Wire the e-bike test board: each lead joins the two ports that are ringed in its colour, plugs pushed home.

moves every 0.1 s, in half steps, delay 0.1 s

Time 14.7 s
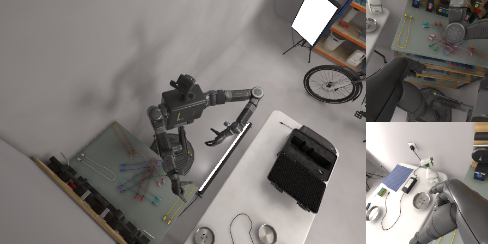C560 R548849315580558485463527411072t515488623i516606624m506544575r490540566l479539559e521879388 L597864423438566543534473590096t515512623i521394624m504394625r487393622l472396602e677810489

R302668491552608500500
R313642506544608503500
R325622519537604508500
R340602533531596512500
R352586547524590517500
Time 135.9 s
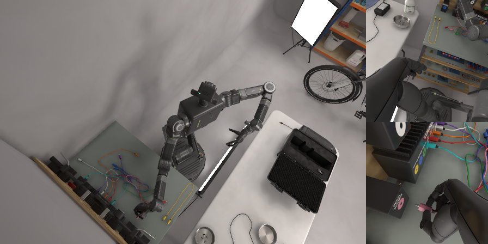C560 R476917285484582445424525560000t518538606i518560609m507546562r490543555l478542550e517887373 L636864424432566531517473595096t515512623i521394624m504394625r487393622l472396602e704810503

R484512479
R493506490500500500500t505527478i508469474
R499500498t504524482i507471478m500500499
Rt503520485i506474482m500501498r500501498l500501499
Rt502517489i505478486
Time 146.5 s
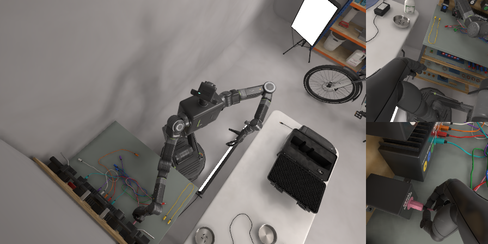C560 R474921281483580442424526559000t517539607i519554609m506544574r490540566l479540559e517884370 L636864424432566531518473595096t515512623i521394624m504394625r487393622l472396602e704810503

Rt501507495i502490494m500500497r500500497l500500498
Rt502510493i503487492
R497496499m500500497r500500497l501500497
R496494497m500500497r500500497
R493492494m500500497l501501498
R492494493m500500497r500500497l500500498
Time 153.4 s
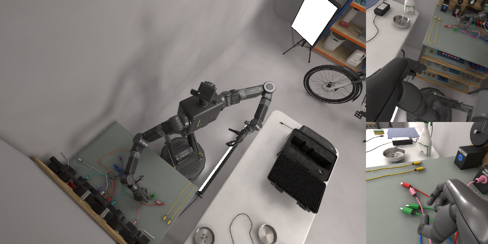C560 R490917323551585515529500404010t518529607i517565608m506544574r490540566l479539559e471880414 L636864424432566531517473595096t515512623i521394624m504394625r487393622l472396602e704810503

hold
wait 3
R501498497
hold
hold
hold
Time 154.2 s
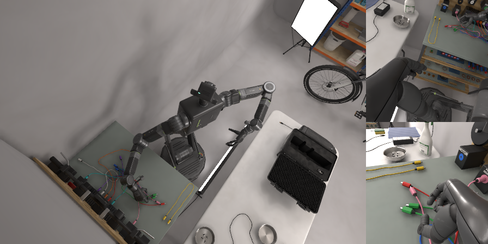C560 R490917323551585516529500404010t518529607i517565608m506544574r490540566l479539559e471880413 L636864424432566531518473595096t515512623i521394624m504394625r487393622l472396602e704810503

R510482498498516501500
R518468496496532500500
R529468495494546501500
R534478493491552500500
R540492490491554500500
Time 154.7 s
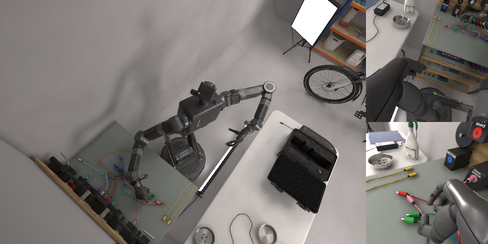C560 R494912322553585501506497400010t518529607i517565608m506544574r490540566l479539559e472883420 L636864424432566531518473595096t515512623i521394624m504394625r487393622l472396602e704810503

R541504488492554502500
R539518489492550502500
R532526489494544501500
R521530492496532502500
R513526494496518502500
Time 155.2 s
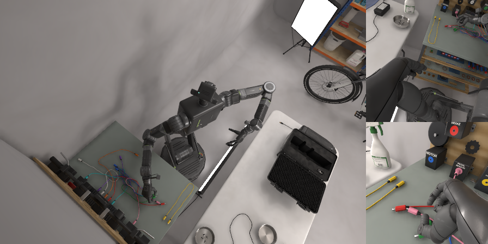C560 R502915318546584473464490407010t518529607i517565608m506544574r490540566l479539559e486894430 L636864425432566531518473595096t515512623i521394624m504394625r487393622l472396602e704810503

R505518497498508501500
hold
hold
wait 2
R508508489
R517516479501498502500
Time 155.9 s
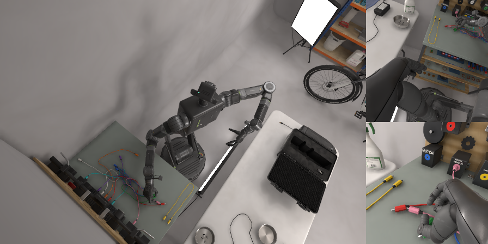C560 R503918318544584470459489410010t518529607i517565608m506544574r490540566l479539559e492897431 L636864425432566531518473595096t515512623i521394624m504394625r487393622l472396602e704810503

R522526472503494501500
R520532473502492499500
R517536479
R510532489500498500500
R506526495
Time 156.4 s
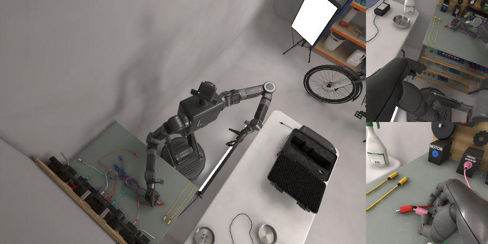C560 R507925312546585472463490408010t518529607i517565608m506544574r490540566l479539559e494898426 L636864424432566531518473595096t515512623i521394624m504394625r487393622l472396602e704810503

R502516499
R500508500
R500504500
hold
hold
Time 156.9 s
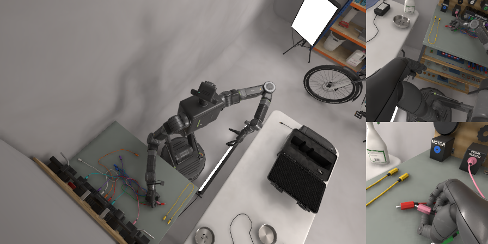C560 R508929312546585472463490408010t518529607i517565608m506544574r490540566l479539559e495899426 L636864425432566531518473595096t515512623i521394624m504394625r487393622l472396602e704810503

Rt499502500i500498500
Rt500505500i501495500
Ri501495500
Ri501494500
Rt500501500i501495500
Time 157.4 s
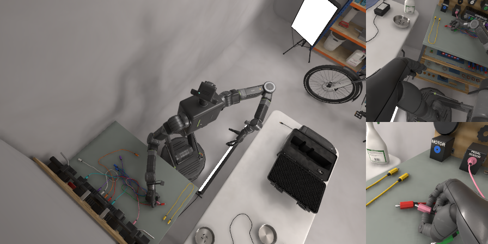C560 R508929312545585472463490408004t518533607i518561608m506544574r490540566l479539559e495899425 L636864425432566531518473595096t515512623i521394624m504394625r487393622l472396602e704810503

Rt501507496i502490495m500500499r500500499l500500499
Rt502520487i504480485m500500497r500500497l500500498
Rt504531477i506472475l501500497
Rm500500497r500500497
Rm500500497r500500497l501501497
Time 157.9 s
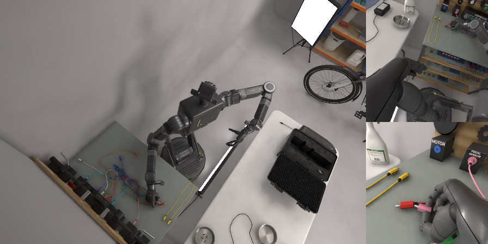C560 R508929312545585472463490408001t518535605i519558608m506544572r490540564l479539557e495899426 L636864425432566531518473595096t515512623i521394624m504394625r487393622l472396602e704810503

Ri507471475m500500497r500500497
Rt505528478m500500497r500500497l500500498
Rt505528478m500500497r500500497l500500498
hold
Rm500500497r500501497l500501498
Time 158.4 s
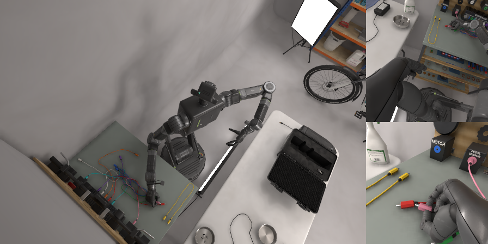C560 R508929312546585472463490408000t517537605i518559608m506544567r490540560l479540554e495899426 L636864425432566531518474595096t515512623i521394624m504394625r487393622l472396602e704810503

R499500498
R499490498m500500497
R503478501
R513466514t505525481i507471478m500501498r499501499l500501499
R526462532t504522485i506474482m500501498r500501498l500501498
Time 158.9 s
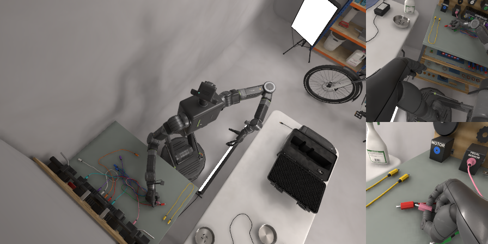C560 R508927312546585472463490408000t517537605i518560608m506544563r490541557l479541552e494898426 L636864424432566531518473595096t515512623i521394624m504394625r487393622l472396602e704810503

R535466556500498500500t503518488i505477485m500501498r500501497
R537474575t502515491i504481489m500501498r500501498
R529482581500496500500i504481488m500501500r499502499l500501500
R519486577500494500500t503519488i505479486m500500501r499502500e476470577
R509490566500492500500i505479485e461462567
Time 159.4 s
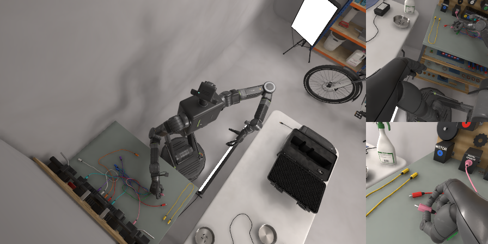C560 R515920327546585473464490407001t517536606i518558609m506546561r490542555l478542550e497898439 L636864425432566531518473595096t515512623i521394624m504394625r487393622l472396602e704810503

R504494556502492499500t503516491i504482489e456458556
R502498541501494497500t503515491i504483489e464466541
R500498529500494500500i504483490e470468530
R500500515r500500501l500499501e483482515
R502500504500498500500e492492506
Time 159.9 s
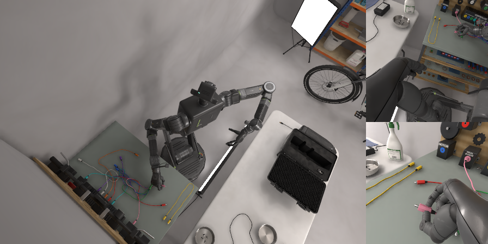C560 R516919341547585475469490405001t517536606i518558609m506545562r490544555l478543550e488889452 L636864425432566531518473595096t515512623i521394624m504394625r487393622l472396602e704810503

hold
hold
hold
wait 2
R499500498
hold
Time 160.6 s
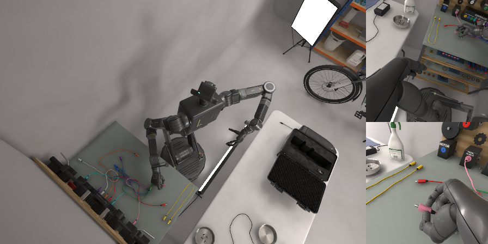C560 R516919341548585476470490405001t517536606i518558609m506545562r490543556l478542551e487888453 L636864425432566531518473595096t515512623i521394624m504394625r487393622l472396602e704810503

hold
hold
R502488499502506499500e503502501
R503476501504512498500e508504503
R503462501504520498500e512506501
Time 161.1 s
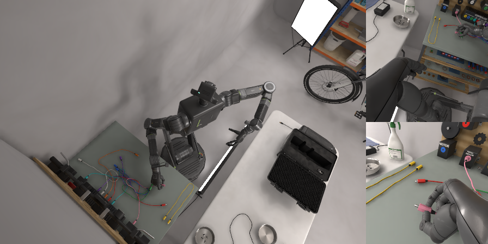C560 R516918341547585476469490406001t517536606i518558609m506545562r490543556l478542551e487888453 L636864425432566531518473595096t515512623i521394624m504394625r487393622l472396602e704810503

R504456503504524498500e509506496
R504454503504526498500e504506494
R504458503504524498500e508510489
R503466501504518498500e507508486
R502476499504512498500e501504488
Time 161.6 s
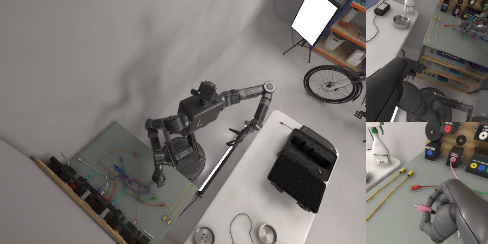C560 R517908342543585469451494413001t517536606i518558609m506545562r490543556l478542551e489890452 L636864425432566531518473595096t515512623i521394624m504394625r487393622l472396602e704810503

R501486497502506499500e497500493
Re496500497
hold
hold
hold
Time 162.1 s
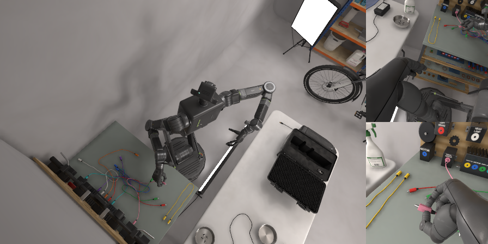C560 R517905342542585468446495416001t517536606i518558609m506545562r490543556l478542551e489891451 L636864425432566531518473595096t515512623i521394624m504394625r487393622l472396602e704810503

hold
R501512488
R500528480501498502500
R497546470501494502500
R494558463500490500500
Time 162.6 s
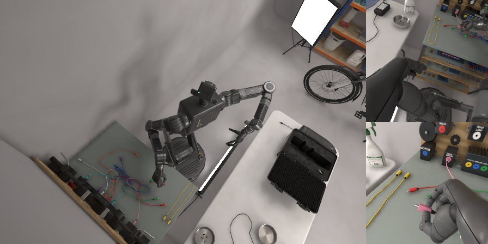C560 R517907341542585468446495416001t517536606i518558609m506545562r490543556l478542551e490891449 L636864425432566531518474595096t515512623i521394624m504394625r487393622l472396602e704810503

R494566459500486500500
R494566463500484500500t502518488i504481487m500500501l501500500
R495560471498484501500t503521486i505478484
R498552481498486501500t504524483i506476481
R498536490500490500500t504527480i506474478
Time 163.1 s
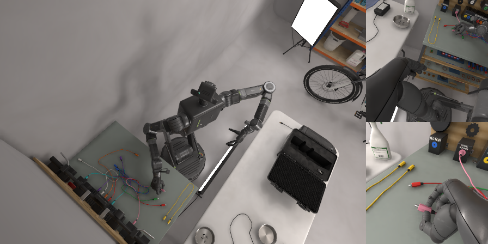C560 R516923332546585473457495410001t517536606i518558609m506545563r490543556l478542551e486891443 L636864425432566531518473595096t515512623i521394624m504394625r487393622l472396602e704810503

R500524496500494500500
R501512497t503523484i505476482m500500498r500501498l500501499
Rt502519488i504480486l500501498
Rt502516490i504482488l500501499
Rt502520487i504479485
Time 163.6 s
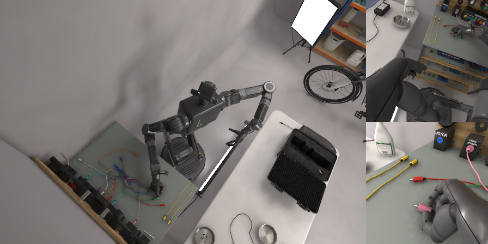C560 R515929331547585475461494408001t517536606i519558609m506545561r490544555l478543550e484890442 L636864425432566531518474595096t515512623i521394624m504394625r487393622l472396602e704810503

Rt503522484i505477483m500500501r500499501l501499501
R500502500t503521486i505479485
Rt501508496i502491496r499500500l500500501
Rt500499500i499500500m500500499r500501499l500501499
Rt500498500i500501500
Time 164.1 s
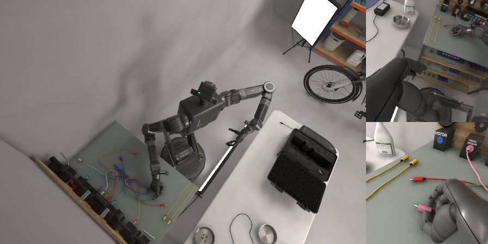C560 R515929331547585475461494408001t517536606i518558609m506545562r490543555l478542550e484890442 L636864425432566531518473595096t515512623i521394624m504394625r487393622l472396602e704810503

Rt500498500i499502500
Rt500498500i500502500
Rt500495501i499506499m500499503r500499502l500499501
Rt499491501i499509498m500498507r500497506l501497505
Rt499494501i499506499m500499508r500498504l501497507
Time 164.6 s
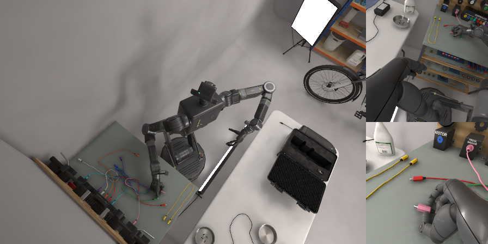C560 R515929331547585475461495408007t517532606i518562609m506545561r490544555l478543549e484890442 L636864425432566531518473595096t515512623i521394624m504394625r487393622l472396602e704810503

Rt500498500m500499509r500498506l501499504
R501498497i500499500m500500506l501498503
R501492497m500500504l501499503
R502482499m500500502r500500502
R495470504r500500502l500500502e481486502
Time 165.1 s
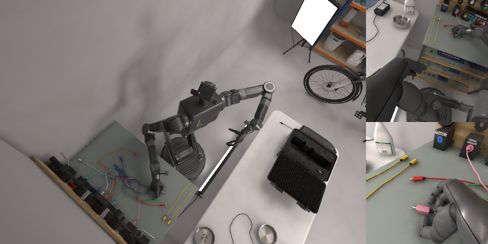C560 R515928331547585475461495408014t517527607i517567608m506543573r490540562l479539557e484890442 L636864425432566531518474595096t515512623i521394624m504394625r487393622l472396602e704810503

R488462512r500500502e474478510
R478456524r500500502l500500501e470468521
R471456531l500500501e471462531
R478470524e480472523
Re492488511
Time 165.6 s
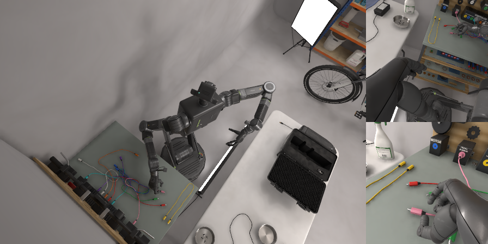C560 R511919336547585475461494408013t517527607i517567608m506543574r490540565l479539559e478884446 L636864425432566531518474595096t515512623i521394624m504394625r487393622l472396602e704810503

hold
hold
R501500497
R497490499500492500500t500501499i500499499
R493472499502478499500t500507497i501493497m500500499r500500499l500501499
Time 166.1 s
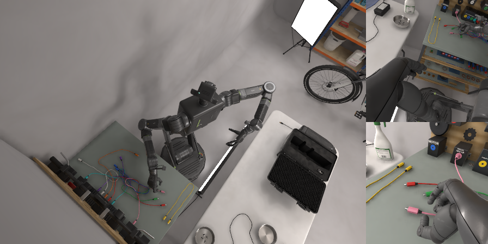C560 R510918337547585475461494408013t517527607i517567608m506543574r490540566l478539559e477882448 L636864424432566531518473595096t515512623i521394624m504394625r487393622l472396602e704810503

R488462499503468501500t500501500i500499500m500500501r500500501l501500500
R485464496503462501500t501508498i501493498m500500499r500500499l501501499e431424466
R485474496502462499500t500498502i500501502m500500501r500500501l500500501e456448472
R485480496502462499500t500502499i500497499m500501500r500500499l500500499e476470476
R484484499502464499500t500496501i500503501m500500501r500500501l500500501e487488477
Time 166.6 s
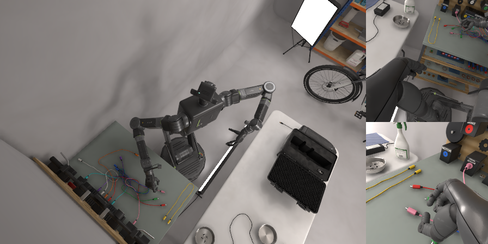C560 R507911337551585489487496401004t518533605i518562606m507543573r490541565l479539559e462867441 L636864425432566531518473595096t515512623i521394624m504394625r487393622l472396602e704810503

R484486499502464499500i500502501e497504475
R482490500502462499500e499508470
R478492499502456499500e495500460
R475498498503452501500
R471502498503444501500
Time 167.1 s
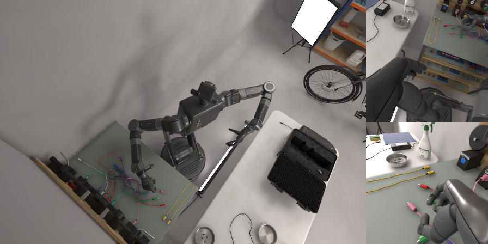C560 R502908338552585508520497402009t518529606i518564608m507543574r490541566l479539560e461867434 L636864425432566531518474595096t515512623i521394624m504394625r487393622l472396602e704810503

R471508500503440501500
R471516500503442501500
R474524501503446501500
R478534499501452502500
R485536500501462502500
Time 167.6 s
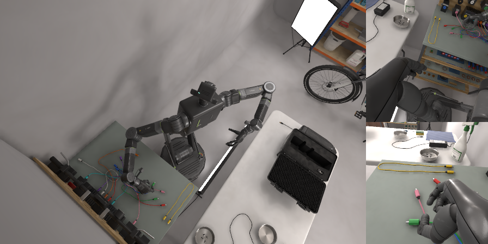C560 R494911339541584534564500423009t518529606i518564608m507543574r490541566l479539560e459864416 L636864424432566531517473595096t515512623i521394624m504394625r487393622l472396602e704810503

R491534500501476502500
R496524500501488502500
R500512500
hold
hold
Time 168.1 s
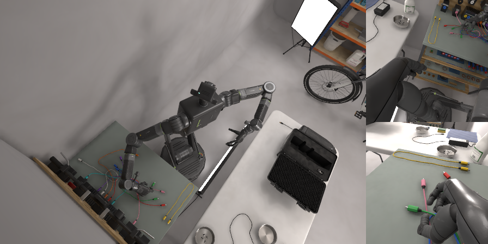C560 R491918339533584542578500437009t518529606i518564608m507543574r490541566l479539560e461864407 L636864424432566531517473595096t515512623i521394624m504394625r487393622l472396602e704810503

hold
hold
R504498500
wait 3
R514504507500498500500
R526512514500496500500
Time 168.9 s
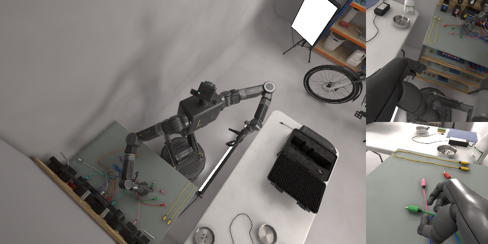C560 R491918340533585542578501437009t518529606i518564608m507543574r490541566l479539560e461864407 L636864424432566531518473595096t515512623i521394624m504394625r487393622l472396602e704810503

R533524520498490501500
R535532519498486501500
R528534513500488500500e507508492
R517532508500492500500
R508526503
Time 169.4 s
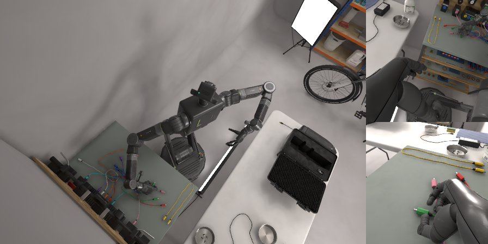C560 R498925344530585544583500444009t518529606i518564608m507543574r490541566l479539560e462867408 L636864424432566531518473595096t515512623i521394624m504394625r487393622l472396602e704810503

R504518500
R502508499
hold
hold
hold
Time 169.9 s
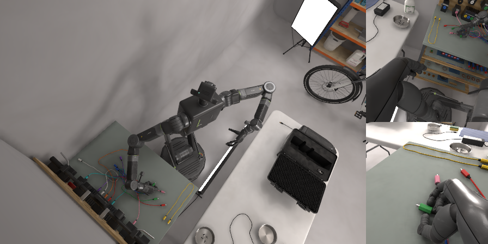C560 R498929344529585544584500445009t518529606i518564608m507543574r490541566l479539560e463868407 L636864424432566531518473595096t515512623i521394624m504394625r487393622l472396602e704810503

hold
Rt500504500i500496500
Rt500505500i500495500
Ri500495500
Ri501495500
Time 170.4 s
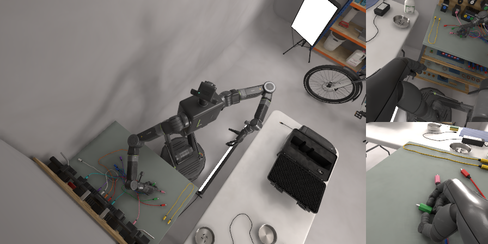C560 R498929344529585544584500445004t518533606i518561608m507543574r490541566l479539560e463868407 L636864424432566531518473595096t515512623i521394624m504394625r487393622l472396602e704810503

Rt500499499i501497498
Rt501513493i503485491m500500498r500500498l500500498
Rt503525484i505476482m500500497r500500497
Rt504530478i506473477m500500497l501500497
Rt505530478i506472476m500500497r500500497
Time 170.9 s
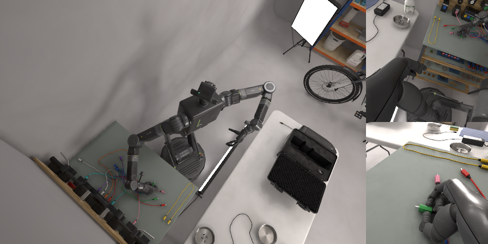C560 R498929344529585544584500445001t517535605i519558607m507543572r490541564l479539558e463868407 L636864424432566531518473595096t515512623i521394624m504394625r487393622l472396602e704810503

Rm500500497r500500497l501501497
Rm500500497
Rm500500497r500500497l500500498
Rm500500497l500500498
Rm500500497r499500497l500500498
R502486499
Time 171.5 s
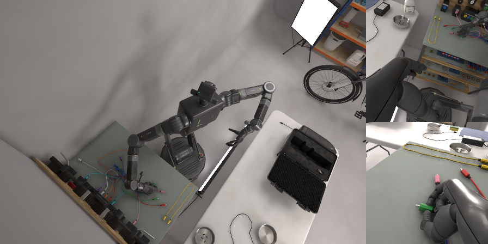C560 R498929344529585544584500445000t517537605i518559608m507543566r491540559l479540554e463868407 L636864424432566531518473595096t515512623i521394624m504394625r487393622l472396602e704810503

R500468500500502500500m500501498r500501498l500501498
R497450499499508498500
R495442498499518498500
R492446497496532497500m500501498r499501499l500501499
R489456496496544495500
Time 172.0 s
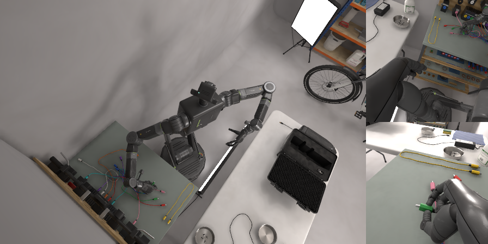C560 R497919344533585541578499438000t517537605i518559608m507544564r490541557l479541551e461865411 L636864424432566531518473595096t515512623i521394624m504394625r487393622l472396602e704810503

R485466496496552495500
R482470495493558494500r500502499e502508581
R482474495493562494500
R482476495492564497500
R481478493492564497500e530528583
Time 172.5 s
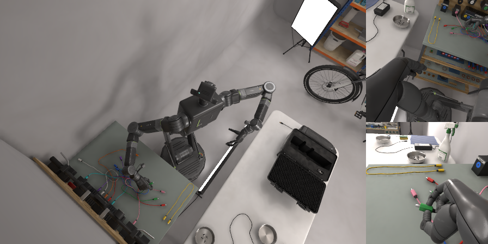C560 R493911342551585515539492408000t517537605i518559608m507545562r490543556l478542551e461867430 L636864425432566531518473595096t515512623i521394624m504394625r487393622l472396602e704810503

R479482492490566498500e540536576
R481486491493562499500e538528566
R481486491493560499500
R482488491491554500500
R483492492492548502500
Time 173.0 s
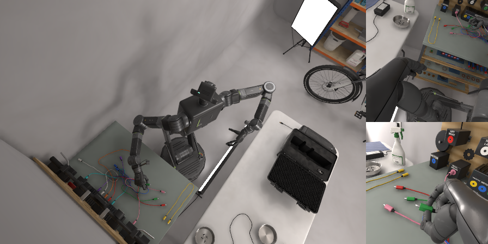C560 R488907339550584479485485402000t517537605i518559608m507545562r490543556l478542551e468873448 L636864425432566531518473595096t515512623i521394624m504394625r487393622l472396602e704810503

R483494492495544503500
R482496491496546502500
R480496490495548503500
R480496490495550504500e586570495
R477496489495554504500e597572481
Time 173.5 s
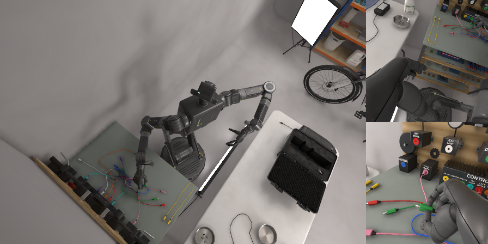C560 R482906336536583456448479417000t517537605i518559608m507545562r490543556l478542551e482884454 L636864425432566531518473595096t515512623i521394624m504394625r487393622l472396602e704810503

R474498488494556507500e607574465
R472500487494558507500
R470500483497558508500
R469502481497556508500
R469506481497556508500e600532422
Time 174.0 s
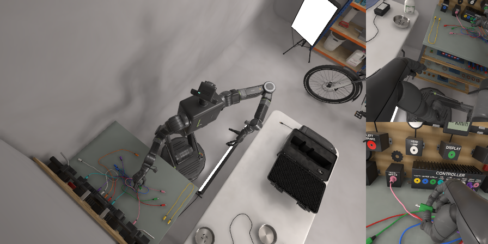C560 R474905332506581442416473453000t517537605i518559608m507545562r490543556l478542551e509902444 L636864425432566531518473595096t515512623i521394624m504394625r487393622l472396602e704810503

R469508481499558507500e572518427
R468508479502558508500e540510426
R464508475502558510500e512504426
R461510474501558511500e485500425
R457512469500560509500e462492418
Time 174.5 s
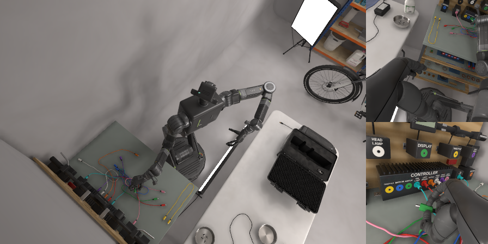C560 R465907327472580447406467499000t517537605i518559608m507545562r490543556l478542551e525907425 L636864425432566531518474595096t515512623i521394624m504394625r487393622l472396602e704810503

R452514467502562508500e447484406
R448514465504562509500e459474393
R449518462503556507500e483468389
R451524457503548505500
R449528453503538505500
